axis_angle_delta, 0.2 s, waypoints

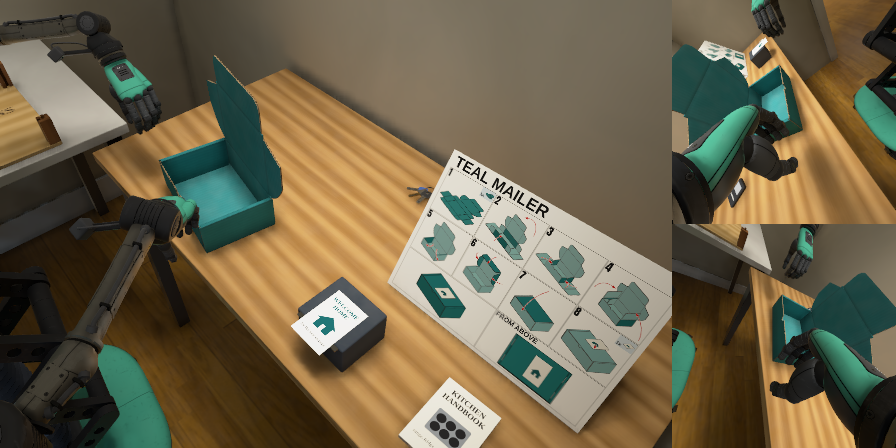R 388 -175 150, 3 8 -100, 42 90 9, 37, tips 15 20 125, 22 72 126, 4 72 125, -13 73 122, -27 76 109. L 466 236 137, -1 -3 -100, -14 99 -2, 37, tips 15 -21 124, 21 -73 125, 4 -73 125, -13 -73 122, -28 -75 109. Base. Camera 277 -841 848, 40 56 -73, 82 -57 0

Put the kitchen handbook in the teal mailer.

right position: 0.0 0.0 0.0; rotation: -0.01 0.25 0.97 0.1; gripper: 3.7; thumb: 0.0 0.0 0.0; index: 0.0 0.1 0.0; middle: 0.0 -0.1 0.0; little: 0.0 0.0 0.0
left position: 0.0 0.0 0.0; gripper: 3.7; thumb: 0.0 0.0 0.0; index: 0.0 0.0 0.0; middle: 0.0 0.0 0.0; ring: 0.0 0.0 0.0; little: 0.0 0.0 0.0
base: 0.0 -0.1 0.1
